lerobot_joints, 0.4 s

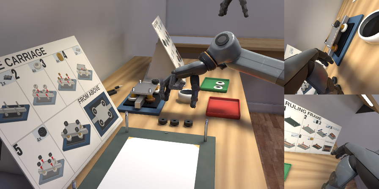R joints 38 53 -33 133 40 -98 62, 527 -145 294, 0 0 -100, 100 0 0, 96, tips 17 -13 122, 29 106 123, 6 107 125, -18 107 121. L joints -22 21 -8 121 -24 -69 26, 415 412 63, -5 45 -89, -95 -29 -9, 79, tips 17 2 124, 28 -91 125, 6 -96 125, -13 -40 66. Torso joints 703. Camera -95 1139 395, 64 -69 -34, -74 -68 0
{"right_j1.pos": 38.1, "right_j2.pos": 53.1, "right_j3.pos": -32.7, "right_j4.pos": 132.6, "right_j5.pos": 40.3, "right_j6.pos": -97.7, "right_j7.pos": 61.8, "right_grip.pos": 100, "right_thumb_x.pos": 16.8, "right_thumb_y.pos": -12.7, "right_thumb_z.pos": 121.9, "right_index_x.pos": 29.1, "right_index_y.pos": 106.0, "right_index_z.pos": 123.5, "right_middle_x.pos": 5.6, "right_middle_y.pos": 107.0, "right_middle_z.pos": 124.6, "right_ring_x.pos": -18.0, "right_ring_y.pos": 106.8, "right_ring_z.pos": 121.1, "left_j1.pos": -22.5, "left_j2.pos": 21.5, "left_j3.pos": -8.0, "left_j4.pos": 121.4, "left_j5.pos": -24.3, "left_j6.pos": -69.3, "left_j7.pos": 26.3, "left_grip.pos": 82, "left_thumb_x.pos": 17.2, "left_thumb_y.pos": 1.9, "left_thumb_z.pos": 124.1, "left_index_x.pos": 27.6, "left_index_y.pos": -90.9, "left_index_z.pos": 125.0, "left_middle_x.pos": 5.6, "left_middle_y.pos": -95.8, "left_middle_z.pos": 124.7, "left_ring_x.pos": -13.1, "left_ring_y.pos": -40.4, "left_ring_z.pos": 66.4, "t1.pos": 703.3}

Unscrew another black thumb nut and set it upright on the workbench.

{"right_j1.pos": 38.2, "right_j2.pos": 53.2, "right_j3.pos": -32.7, "right_j4.pos": 132.6, "right_j5.pos": 40.3, "right_j6.pos": -97.7, "right_j7.pos": 61.8, "right_grip.pos": 100, "right_thumb_x.pos": 16.8, "right_thumb_y.pos": -12.7, "right_thumb_z.pos": 121.9, "right_index_x.pos": 29.1, "right_index_y.pos": 105.9, "right_index_z.pos": 123.5, "right_middle_x.pos": 5.6, "right_middle_y.pos": 107.0, "right_middle_z.pos": 124.6, "right_ring_x.pos": -18.0, "right_ring_y.pos": 106.8, "right_ring_z.pos": 121.1, "left_j1.pos": -29.5, "left_j2.pos": 44.3, "left_j3.pos": 5.7, "left_j4.pos": 124.9, "left_j5.pos": 29.1, "left_j6.pos": -54.2, "left_j7.pos": -4.2, "left_grip.pos": 48, "left_thumb_x.pos": 17.2, "left_thumb_y.pos": -17.1, "left_thumb_z.pos": 123.8, "left_index_x.pos": 26.1, "left_index_y.pos": -75.9, "left_index_z.pos": 124.8, "left_middle_x.pos": 5.6, "left_middle_y.pos": -76.7, "left_middle_z.pos": 124.7, "left_ring_x.pos": -13.4, "left_ring_y.pos": -39.7, "left_ring_z.pos": 65.8, "t1.pos": 703.1}
